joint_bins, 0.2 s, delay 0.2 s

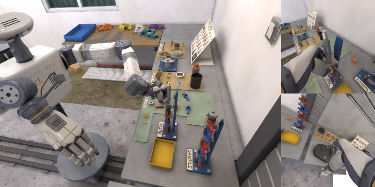R joints 121 47 -95 97 85 -81 51, 589 -211 404, 0 0 -100, 100 0 0, 96, tips 15 -12 123, 21 106 124, 4 106 125, -13 107 122, -28 104 102. L joints 94 26 -95 79 50 -102 149, 704 217 233, 50 0 -87, 0 -100 0, 15, tips 15 -25 125, 15 -68 125, 6 -43 74, -10 -40 65, -21 -39 59. Torso joints 650. Camera 906 -331 833, -41 62 -67, 87 48 -9

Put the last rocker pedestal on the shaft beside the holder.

128 128 128 128 128 128 128 255 128 128 128 128 128 128 128 128 128 128 128 128 128 128 128 131 128 130 128 129 126 126 0 129 127 128 128 129 128 128 128 126 128 128 127 128 128 127 128
